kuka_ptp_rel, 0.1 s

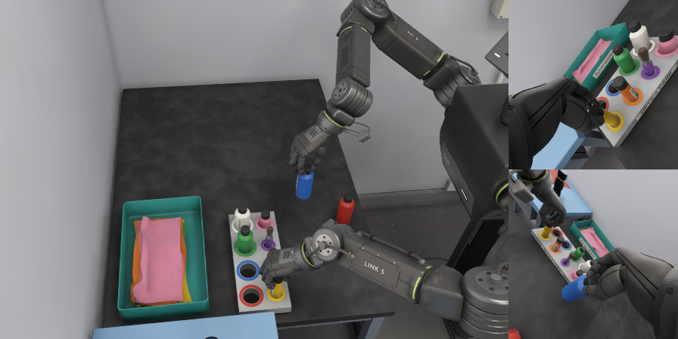R joints 123 31 -108 114 -99 63 -109, 494 -30 217, 0 0 -100, 96 30 0, 15, tips 11 25 105, 18 52 106, 3 54 105, -11 47 102, -23 49 92. L joints 111 47 -120 102 70 -44 50, 589 183 104, 4 1 -100, -96 29 -3, 16, tips 13 -24 104, 17 -53 105, 4 -53 106, -11 -47 102, -23 -49 92. Torso joints 610. Base. Camera 739 782 1107, -10 -68 -73, -99 12 3

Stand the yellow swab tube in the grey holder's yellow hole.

R: GRIP(0.2)
L: PTP_REL {A1 -0.27, A2 0.01, A3 -0.04, A4 -0.02, A5 -0.35, A6 0.16, A7 0.19}
L: GRIP(1.0)
